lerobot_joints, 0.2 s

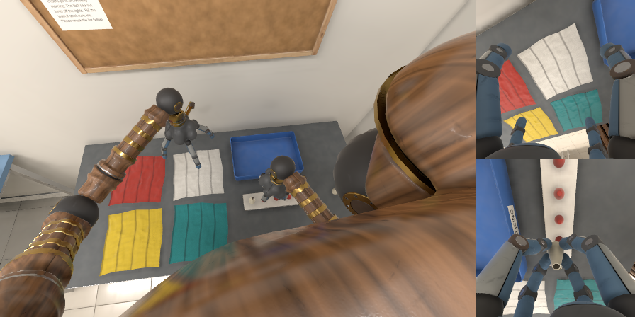R joints -18 -39 15 131 9 -93 -107, 263 -291 942, 0 -1 -100, -39 92 -1, 26, tips 0 -23 179, 24 -1 179, 0 23 180, -22 0 179. L joints 21 42 -78 96 43 -103 155, 586 -45 1067, 0 0 -100, 0 -100 0, 195, tips 0 110 179, 110 0 179, 0 -110 179, -110 0 179. Torso joints 637. Base. Head -28 64. Camera 89 -30 1860, 39 -20 -90, -46 -89 0
{"right_j1.pos": -17.6, "right_j2.pos": -38.6, "right_j3.pos": 15.0, "right_j4.pos": 131.3, "right_j5.pos": 8.5, "right_j6.pos": -93.5, "right_j7.pos": -106.6, "right_grip.pos": 13, "right_thumb_x.pos": 0.0, "right_thumb_y.pos": -23.2, "right_thumb_z.pos": 178.8, "right_index_x.pos": 23.5, "right_index_y.pos": -0.5, "right_index_z.pos": 179.0, "right_middle_x.pos": 0.3, "right_middle_y.pos": 22.7, "right_middle_z.pos": 179.7, "right_ring_x.pos": -21.6, "right_ring_y.pos": -0.1, "right_ring_z.pos": 178.8, "left_j1.pos": 20.9, "left_j2.pos": 42.4, "left_j3.pos": -78.2, "left_j4.pos": 96.2, "left_j5.pos": 42.5, "left_j6.pos": -102.7, "left_j7.pos": 154.5, "left_grip.pos": 100, "left_thumb_x.pos": 0.0, "left_thumb_y.pos": 109.7, "left_thumb_z.pos": 178.8, "left_index_x.pos": 109.8, "left_index_y.pos": 0.0, "left_index_z.pos": 178.8, "left_middle_x.pos": 0.0, "left_middle_y.pos": -109.8, "left_middle_z.pos": 178.8, "left_ring_x.pos": -109.8, "left_ring_y.pos": 0.0, "left_ring_z.pos": 178.8, "t1.pos": 637.4, "forward.pos": 0.0, "left.pos": 0.0, "turn_left.pos": 0.0, "pan.pos": -27.5, "tilt.pos": 64.1}

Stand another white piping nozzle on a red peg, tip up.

{"right_j1.pos": -17.9, "right_j2.pos": -38.3, "right_j3.pos": 12.3, "right_j4.pos": 129.9, "right_j5.pos": 7.2, "right_j6.pos": -92.1, "right_j7.pos": -104.4, "right_grip.pos": 6, "right_thumb_x.pos": 0.0, "right_thumb_y.pos": -17.1, "right_thumb_z.pos": 175.9, "right_index_x.pos": 13.7, "right_index_y.pos": -0.3, "right_index_z.pos": 174.4, "right_middle_x.pos": 0.9, "right_middle_y.pos": 12.7, "right_middle_z.pos": 175.3, "right_ring_x.pos": -12.7, "right_ring_y.pos": -1.0, "right_ring_z.pos": 174.2, "left_j1.pos": 21.0, "left_j2.pos": 42.4, "left_j3.pos": -78.2, "left_j4.pos": 96.3, "left_j5.pos": 42.5, "left_j6.pos": -102.7, "left_j7.pos": 154.5, "left_grip.pos": 100, "left_thumb_x.pos": 0.0, "left_thumb_y.pos": 109.7, "left_thumb_z.pos": 178.8, "left_index_x.pos": 109.8, "left_index_y.pos": 0.0, "left_index_z.pos": 178.8, "left_middle_x.pos": 0.0, "left_middle_y.pos": -109.8, "left_middle_z.pos": 178.8, "left_ring_x.pos": -109.8, "left_ring_y.pos": 0.0, "left_ring_z.pos": 178.8, "t1.pos": 637.3, "forward.pos": 0.0, "left.pos": 0.0, "turn_left.pos": 0.0, "pan.pos": -27.5, "tilt.pos": 64.1}
